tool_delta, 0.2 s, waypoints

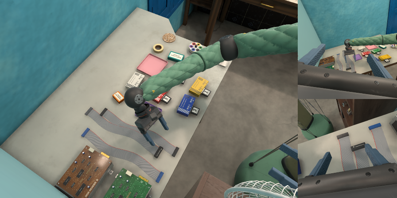R 35 919 390, 48 74 -47, -63 -7 -77, 88. L 329 570 173, -75 7 66, 62 43 66, 110. Camera 997, -1 85 53, 100 1 0

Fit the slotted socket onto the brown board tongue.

R496525520513494493500 L500500500500500500500
